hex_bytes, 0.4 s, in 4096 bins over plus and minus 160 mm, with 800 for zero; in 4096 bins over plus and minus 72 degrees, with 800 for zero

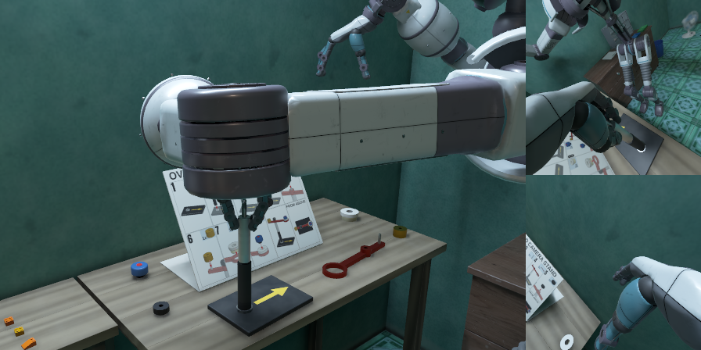R 244 159 1511, 0 100 0, -86 0 51, 119, tips 21 -14 152, 34 130 154, 9 130 155. L -34 402 942, 0 100 1, -97 1 -26, 16, tips 22 -37 153, 35 -72 155, 9 -74 154. Camera 627, 0 31 95, 100 -1 0

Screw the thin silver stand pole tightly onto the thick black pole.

7FD8008008008008000008008008008008008008008008007F380E8027FD807CAFDD67F58D483481D77483280879E826
